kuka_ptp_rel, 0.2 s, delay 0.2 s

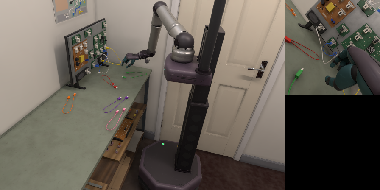R joints 57 69 0 97 -75 -64 2, 480 -296 942, 53 -2 -85, 80 35 49, 14, tips 15 27 125, 15 67 126, 7 44 74, -10 40 66, -21 39 60. Torso joints 865. Base. Camera 144 1252 1667, 9 -84 -53, -99 -15 7

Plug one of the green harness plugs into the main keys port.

PTP_REL {A1 1.74, A2 0.14, A3 1.68, A4 0.79, A5 3.49, A6 1.63, A7 3.61}
GRIP(13.4)
